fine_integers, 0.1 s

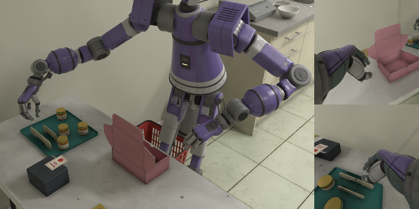R 516 -498 131, 8 34 -94, 98 -21 1, 16, tips 15 32 124, 23 63 126, 6 63 125, -10 40 66. L 361 206 176, 15 -43 -89, -92 27 -29, 25, tips 15 -27 124, 23 -67 125, 6 -67 125, -10 -40 66. Base. Camera 1358 671 1054, -72 -44 -54, -54 84 2
51608,-49755,13076,-22529,-18160,-4118,1599,1539,3155,12407,2335,6252,12570,626,6257,12537,-1008,4035,6581,36122,20629,17554,16929,-23996,6819,2505,1506,-2676,12395,2326,-6683,12485,636,-6679,12490,-1006,-4020,6642,0,0,0

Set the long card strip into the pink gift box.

52090,-49644,9770,-22573,-18175,-3944,1611,1506,3059,12431,2335,6269,12575,615,6274,12557,-1006,4035,6591,36104,20622,17561,16922,-23996,6831,2492,1518,-2651,12399,2325,-6703,12490,640,-6696,12494,-1007,-3947,6583,-6,18,0
